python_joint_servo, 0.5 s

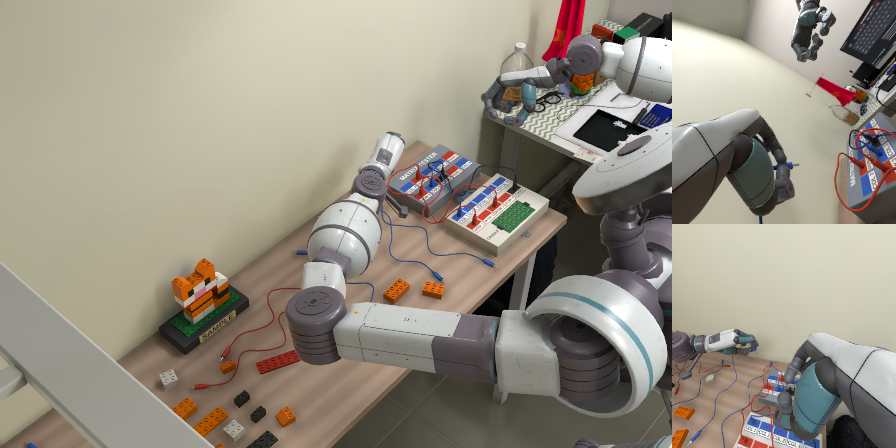R joints 81 91 -48 115 107 -46 30, 636 -399 272, 0 57 -82, 100 1 0, 6, tips 24 39 134, 26 78 135, 9 54 92. L joints 105 26 -91 91 -26 -7 83, 843 -206 179, 58 -53 -62, -9 71 -69, 0, tips 25 -43 133, 27 -68 136, 9 -56 78. Torso joints 422. Camera -244 1157 1560, 50 -54 -68, -74 -67 -1
right.servo_j([1.419, 1.591, -0.845, 2.002, 1.868, -0.806, 0.522])
right.gripper.move(0.006)
right.move_thumb(0.024, 0.039, 0.134)
right.move_index(0.026, 0.078, 0.135)
right.move_middle(0.009, 0.054, 0.092)
left.servo_j([1.836, 0.452, -1.582, 1.587, -0.452, -0.125, 1.447])
left.gripper.move(0.000)
left.move_thumb(0.025, -0.043, 0.133)
left.move_index(0.027, -0.068, 0.136)
left.move_middle(0.009, -0.056, 0.078)
torso.move(0.422)

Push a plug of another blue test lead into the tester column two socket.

right.servo_j([1.419, 1.591, -0.845, 2.002, 1.870, -0.805, 0.520])
right.move_thumb(0.024, 0.040, 0.134)
right.move_index(0.026, 0.077, 0.135)
left.servo_j([1.859, 0.383, -1.568, 1.478, -0.576, 0.163, 1.300])
left.move_thumb(0.026, -0.052, 0.129)
left.move_index(0.029, -0.060, 0.131)
